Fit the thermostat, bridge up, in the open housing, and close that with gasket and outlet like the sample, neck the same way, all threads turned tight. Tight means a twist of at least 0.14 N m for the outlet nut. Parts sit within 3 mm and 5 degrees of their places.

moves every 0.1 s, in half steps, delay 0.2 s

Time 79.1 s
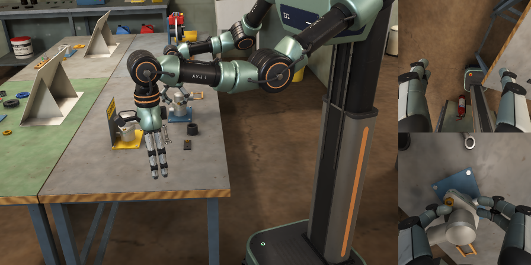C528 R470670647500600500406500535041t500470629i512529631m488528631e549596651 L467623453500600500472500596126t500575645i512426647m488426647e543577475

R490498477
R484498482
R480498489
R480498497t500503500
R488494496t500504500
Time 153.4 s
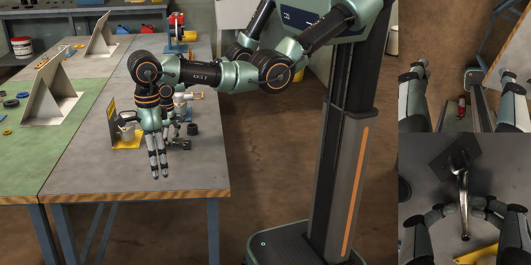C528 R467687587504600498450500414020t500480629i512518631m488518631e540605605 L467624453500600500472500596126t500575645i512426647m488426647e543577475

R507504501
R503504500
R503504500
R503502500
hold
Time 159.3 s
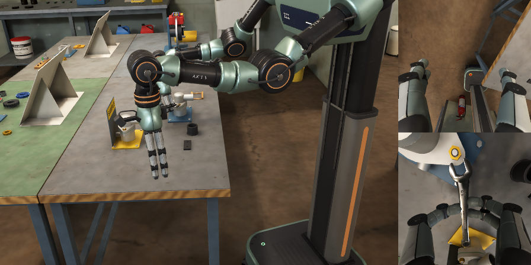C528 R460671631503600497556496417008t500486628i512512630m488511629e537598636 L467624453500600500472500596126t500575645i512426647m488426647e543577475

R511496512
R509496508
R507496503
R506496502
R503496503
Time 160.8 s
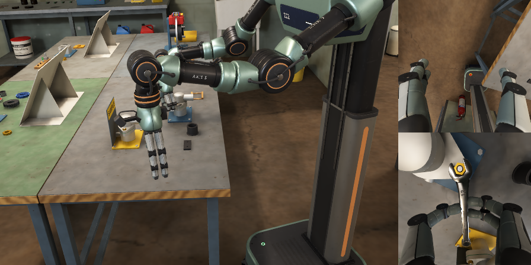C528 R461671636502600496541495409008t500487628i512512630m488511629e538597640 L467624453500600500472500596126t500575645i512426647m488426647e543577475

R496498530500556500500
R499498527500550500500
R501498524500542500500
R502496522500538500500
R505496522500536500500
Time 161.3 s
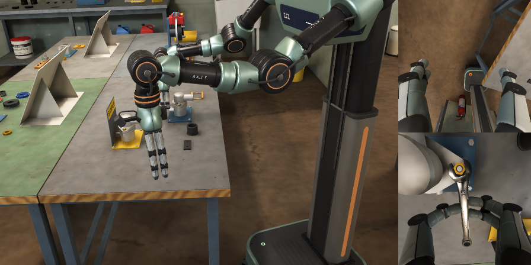C528 R459671643500600495494495400008t500487628i512512630m488512629e537595642 L467624453500600500472500596126t500575645i512426647m488426647e543577475

R507498523502538501500
R507498523502536501500
R508498519500528500500
R507498516500520500500
R507498513500516500500t500510495m500488493
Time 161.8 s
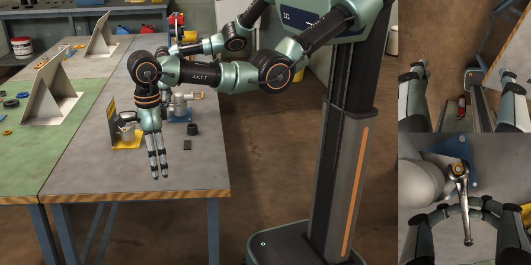C528 R460671646499600496467495406008t500487628i512512630m488513630e538594645 L467624453500600500472500596126t500575645i512426647m488426647e543577475

R507498513500512500500
hold
hold
R507498508
hold
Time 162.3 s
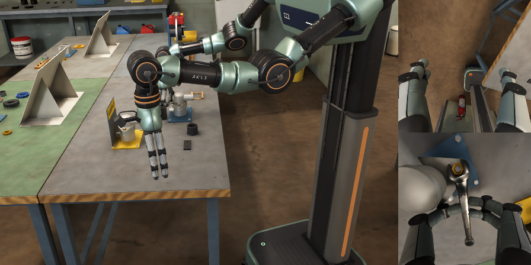C528 R460671648498600495459495409008t500487628i512512630m488513630e539594646 L467624453500600500472500596126t500575645i512426647m488426647e543577475

hold
R505498504501492498500
R503498500503484500500
R502498494500480500500
R501496493500482500500
R502496494500488500500
R501498496500494500500
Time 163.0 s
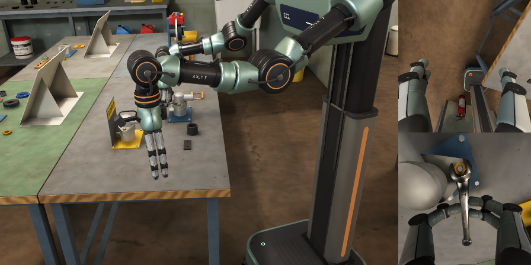C528 R460671647500600496470496405008t500487629i512512630m488512629e538594645 L467624453500600500472500596126t500575645i512426647m488426647e543577475

R503498497
hold
hold
hold
hold
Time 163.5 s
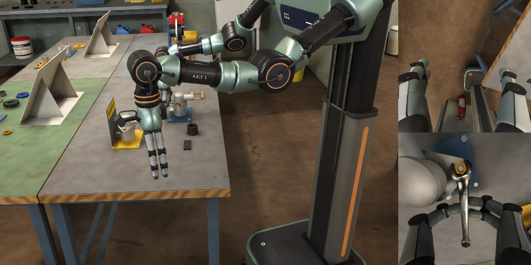C528 R460671646500600496472496404008t500487629i512512630m488512629e538594645 L467624453500600500472500596126t500575645i512426647m488426647e543577475

hold
R503496497
hold
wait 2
R496496499
R488496498
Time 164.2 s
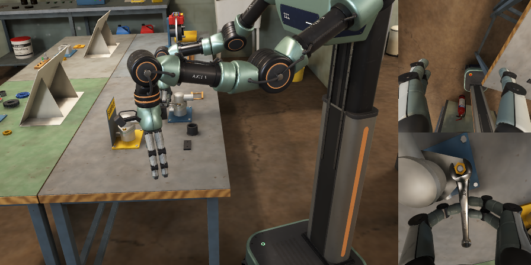C528 R460671646500600496472496404008t500487629i512512630m488512629e538595645 L467624453500600500472500596126t500575645i512426647m488426647e543577475

R484496497
R484494497
R483488499
R482478501
R487456500502496501500
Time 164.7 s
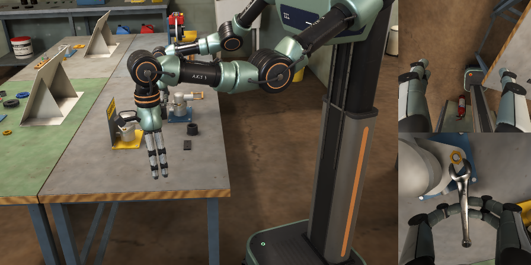C528 R455671646500600496473496404008t500487629i512512630m488511629e533593642 L467624453500600500472500596126t500575645i512426647m488426647e543577475

R496434499502486501500
R504414495502460501500
R513408487503432500500
R528418468504412501500
R544450448503408500500
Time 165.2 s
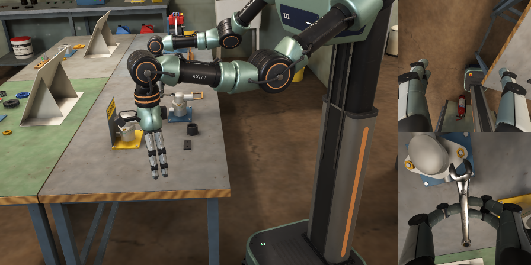C528 R455652645500600498506498400008t500487629i512512630m488511629e534591647 L467623453500600500472500596126t500575645i512426647m488426647e543577475

R549496439503408500500
R546534442502416501500
R533544462502444501500
R519532479500470500500t500511493i500489494m500490495
R508516491
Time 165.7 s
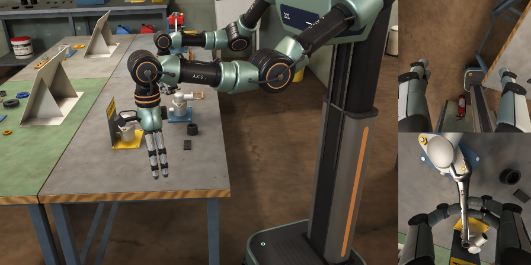C528 R464654633500600500565500424008t500487629i512512630m488511629e543597646 L467624453500600500472500596126t500575645i512426647m488426647e543577475

R505508497500498500500
hold
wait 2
R503498500
hold
R503498500500498500500
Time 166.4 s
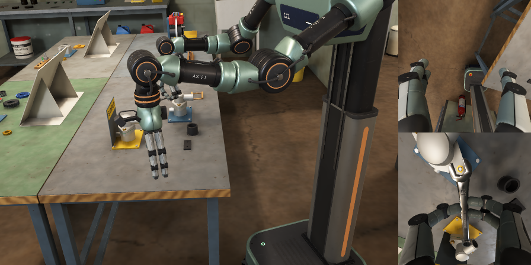C528 R465657632500600500568500427008t500487629i512512630m488512630e544598644 L467624453500600500472500596126t500575645i512426647m488426647e543577475

hold
hold
R495512491498500499500
R490530484497500497500
R486546479497500495500
R488548483497500495500
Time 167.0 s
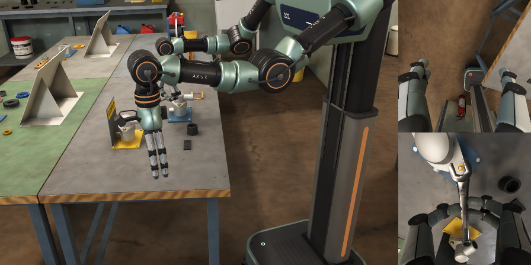C528 R464660630501600499569498428008t500487629i512512630m488512630e542599641 L468623453500600500472500596126t500575645i512426647m488426647e543577475

R494544488
R501532496
R504520501
R504508501
hold
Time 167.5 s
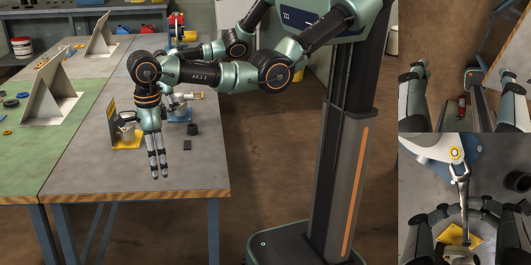C528 R462671628504600497569495428008t500487629i512512630m488512630e538600635 L467624453500600500472500596126t500575645i512426647m488426647e543577475

hold
hold
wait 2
R505498504
R507498508
R508496512
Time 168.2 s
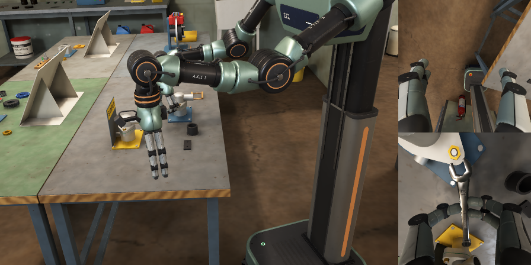C528 R462671629504600497569495428008t500487629i512512630m488512630e539600635 L467624453500600500472500596126t500575645i512426647m488426647e543577475

R508496512
R508496512
R508496509
R507496508
R506498505
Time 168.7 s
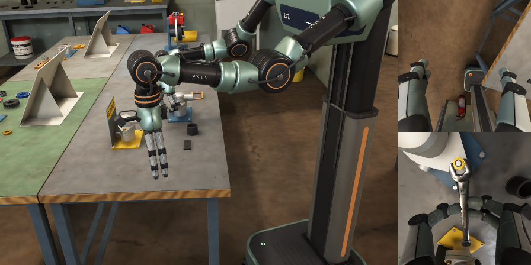C528 R464671631504600497569495428008t500487629i512512630m488512630e540599638 L467624453500600500472500596126t500575645i512426647m488426647e543577475

hold
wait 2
R503496500
R503496503
R501496506501506498500
R498498509501518498500
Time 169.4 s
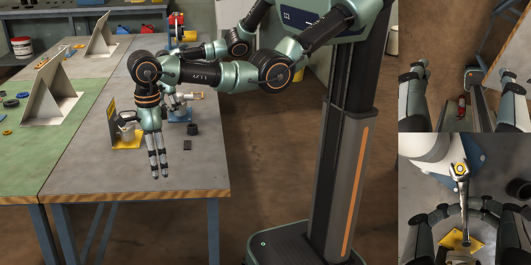C528 R464671632504600497569495428008t500487629i512512630m488512630e541599639 L467624453500600500472500596126t500575645i512426647m488426647e543577475

R492498517500538500500
R487498526502552501500
R485496532502554501500
R487496533500548500500
R491496531500544500500m500487493
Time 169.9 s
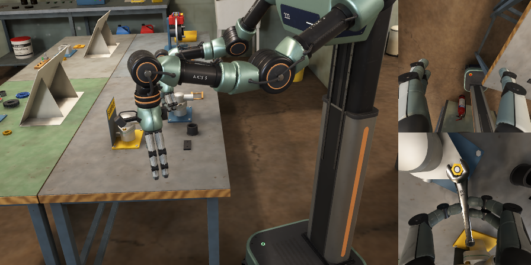C528 R462671635503600496543495410008t500488628i512512630m488514630e538598639 L468624453500600500472500596126t500575645i512426647m488426647e543577475

R492498532502542501500
R494496533502542501500
R497496533502540501500
R498496532502532501500
R500498528500524500500
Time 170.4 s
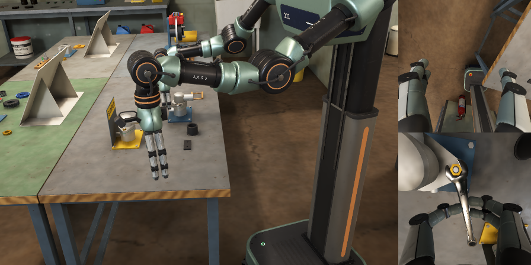C528 R460671639502600495509495401008t500488628i512512630m488515631e537596641 L468624453500600500472500596126t500575645i512426647m488426647e543577475

R502498527501518498500m500484492
R501498524501514498500
R501498521502510501500
R502496520502506501500
hold
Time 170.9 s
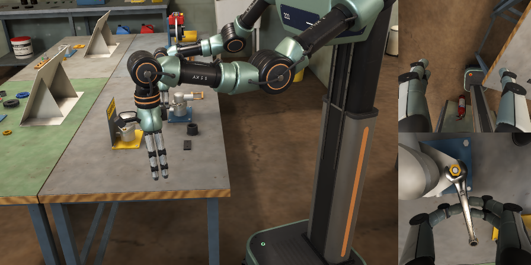C528 R460671641501600494495495400008t500489628i512513631m488515631e537595642 L467624453500600500472500596126t500575645i512426647m488426647e543577475

Rt500508495m500484491
R502498517503500500500
R503498512503490500500
R503498505500480500500
R503498503500478500500
R504498498500480500500
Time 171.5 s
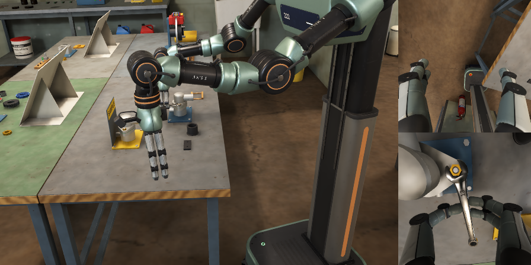C528 R460671641501600496499496400008t500489628i512513631m488515630e537596642 L467624453500600500472500596126t500575645i512426647m488426647e543577475

R504496498500484500500
R504496498500488500500
hold
Rm500489493
R504498501500498500500
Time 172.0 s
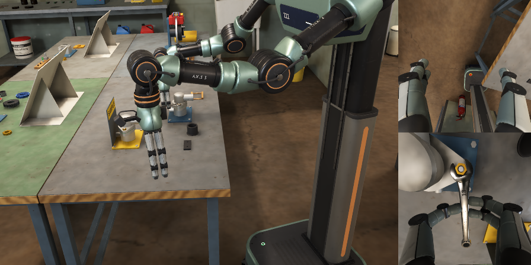C528 R460671640502600496513495401008t500487629i512513631m488512629e537596641 L467624453500600500472500596126t500575645i512426647m488426647e543577475

hold
hold
hold
R497496497
R489496494
R482496491
